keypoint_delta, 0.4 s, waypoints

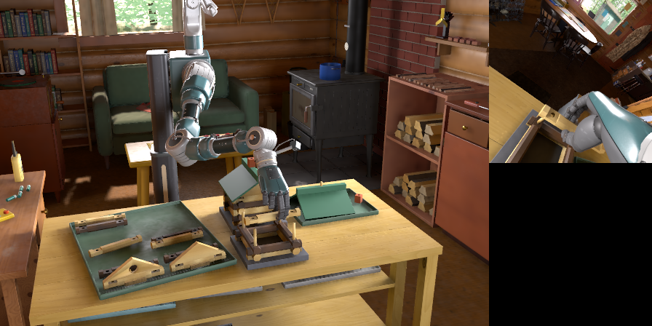R 87 661 1406, 1 100 0, 29 0 -96, 17, tips 15 30 124, 24 62 125, 7 62 126, -10 43 56, -22 42 51. Base. Camera 810, -1 34 94, 100 2 0

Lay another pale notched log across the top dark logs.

R505514500505501485496501513t502515495i499492497m499492497r500500500l501499500 B500500500
